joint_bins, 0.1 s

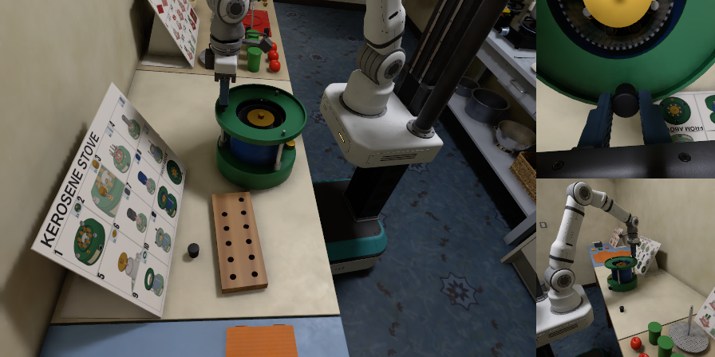R joints -15 21 99 0 60 24, 558 138 226, 0 0 -100, 15 99 0, 24. Torso joints 474. Base. Camera 683 846 722, -25 -63 -73, -96 23 13

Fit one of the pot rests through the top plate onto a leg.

128 129 129 128 126 128 1 128 128 128 128
